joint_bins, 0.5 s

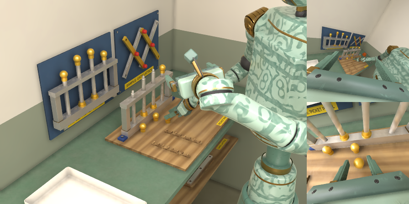R joints -22 33 -9 95 -15 -51 -83, 331 -475 66, 61 -47 -63, -61 -79 0, 52. L joints 69 48 -38 80 -71 98 -75, 483 203 620, -4 -98 -19, -98 0 20, 110. Torso joints 528. Base. Camera 806 1083 1057, -21 -84 -49, -97 25 0

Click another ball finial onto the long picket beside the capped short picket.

140 124 123 104 116 144 133 121 128 128 128 128 128 128 128 255 128 128 128 128
